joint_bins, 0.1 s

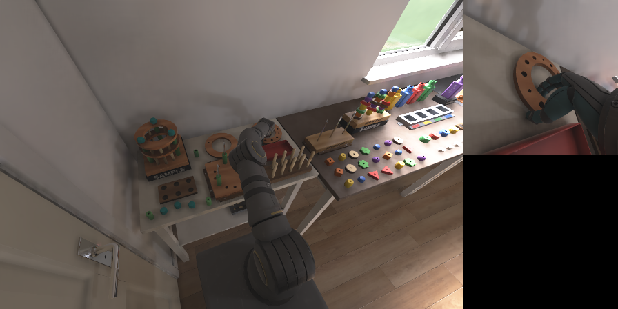R joints 1 79 -49 58 64 27 -12, 629 -272 13, 0 0 -100, 77 -64 0, 42, tips 12 12 104, 20 67 105, 6 67 105. Torso joints 575. Base. Camera 13 132 743, 61 -22 -76, -34 -94 0

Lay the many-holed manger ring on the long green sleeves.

128 128 128 128 128 128 128 107 128 130 128 128 126 128 128 126 128 128 128 128 128
